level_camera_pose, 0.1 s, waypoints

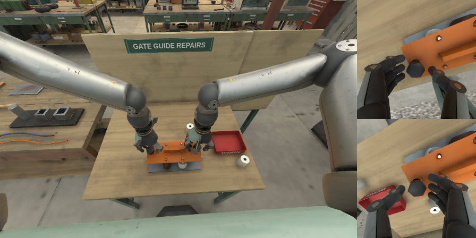R 91 555 288, -1 100 0, -96 -1 27, 50, tips 0 -34 145, 23 33 146, 0 33 147, -23 33 147. L -130 555 280, -1 100 1, 92 1 -39, 50, tips 0 35 145, 23 -32 146, 0 -33 147, -23 -33 147. Base. Camera 1523, 0 77 64, 100 0 0
R523639322499600500404499527050t500500500i500500500m500500500r500500500 L467639320499600501592501461050t500500500i500500500m500500500r500500500 B500500500

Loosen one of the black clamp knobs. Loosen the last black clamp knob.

R523639322500600500418500558051 L467639320499600501575502434050t500499500r500501500
